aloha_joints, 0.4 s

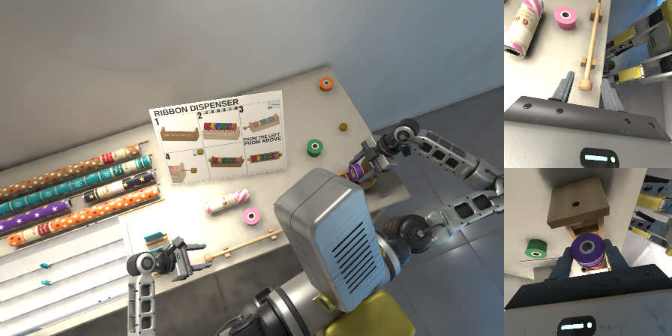R joints 107 105 -107 124 -67 77 119, 296 -331 100, 10 49 -86, -98 20 0, 57. L joints 13 66 -14 112 113 -85 106, 332 233 65, -15 -72 -68, -98 20 0, 50. Torso joints 337. Base. Camera 33 197 1145, 40 -21 -90, -53 -85 -4
[0.229, 1.146, -0.251, 1.954, 1.975, -1.492, 1.857, 0.45, 1.871, 1.825, -1.860, 2.173, -1.178, 1.338, 2.083, 0.52, 0.337, 0.000, 0.000, 0.000]

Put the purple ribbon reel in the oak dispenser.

[0.229, 1.146, -0.251, 1.954, 1.974, -1.492, 1.857, 0.45, 1.864, 1.824, -1.866, 2.171, -1.186, 1.329, 2.077, 0.42, 0.337, 0.000, 0.000, 0.000]
